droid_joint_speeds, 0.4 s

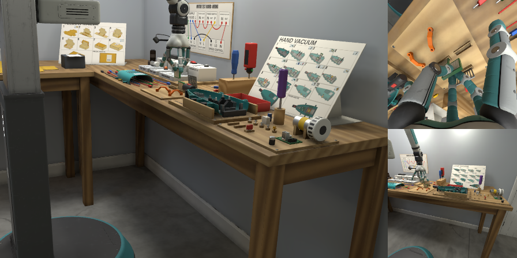R joints -9 44 108 0 28 8, 552 79 957, 0 0 -100, 100 1 0, 6, tips 0 -10 146, 98 -32 141, 6 9 146, -7 9 146, -99 -32 140. Torso joints 856. Base. Camera -225 -1512 1179, 46 84 -27, 88 -47 4

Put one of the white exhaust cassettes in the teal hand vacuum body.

[0.48, -0.12, 0.06, 0.00, 0.05, -0.48, 1.00, 0.000, 0.000, 0.000, -0.007, 0.001, 0.002, 0.000, 0.000, 0.000, 0.000, 0.000, 0.000, 0.003, 0.000, 0.000, 0.000, 0.000, 0.000, 0.000]
